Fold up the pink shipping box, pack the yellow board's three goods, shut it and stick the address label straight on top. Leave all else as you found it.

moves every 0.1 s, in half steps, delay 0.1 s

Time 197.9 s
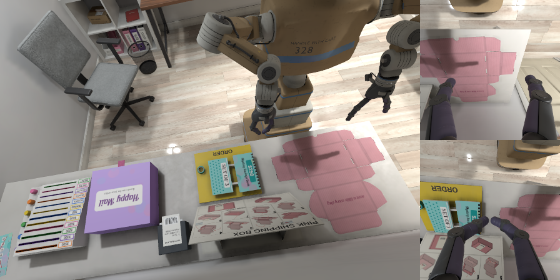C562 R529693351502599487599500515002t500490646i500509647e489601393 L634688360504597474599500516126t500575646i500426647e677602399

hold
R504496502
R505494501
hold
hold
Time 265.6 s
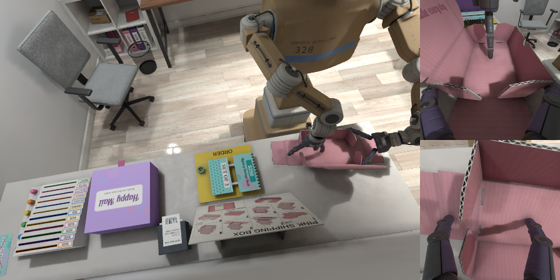C562 R584736342500600496600500504126t500424645i500575646e545641373 L631731341412547502502500600126t500593633i500404633e683666394

Lt500494503i500507504
Lt500494504i500509505
Rt500508503 L495498503t500493504i500509505
Rt500509503 L493500504500502500500t500493504i500510505
Ri500496501 Lt500489507i500515507
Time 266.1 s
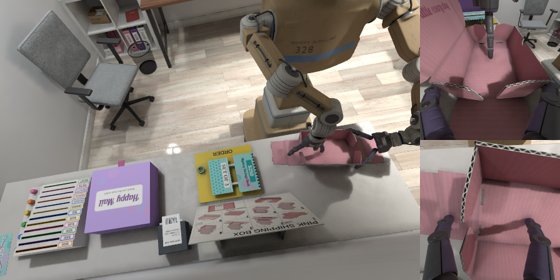C562 R584735342500600496600500504126t500424646i500575646e545641373 L631731341412547502502500600126t500588636i500409636e682666394

Lt500489506i500516507
Ri500496502 Lt500490505i500515506
Rt500509504 Lt500490505i500515506
Lt500490505i500514506
Rt500510504 Lt500479509i500523509
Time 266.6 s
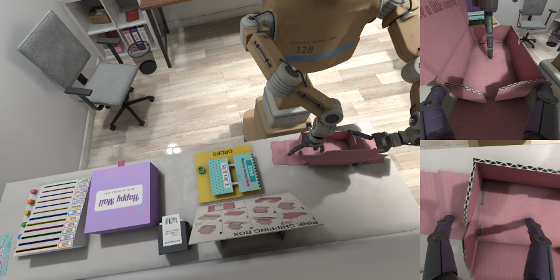C562 R584735342500600496600500504126t500424646i500574647e545641373 L631731341412547503503500600126t500579641i500422641e682666394

Lt500476509i500528510
Lt500477508i500529509
Lt500477506i500531508
Rt500509503 L490502503t500478506i500530508
Lt500479505i500529507
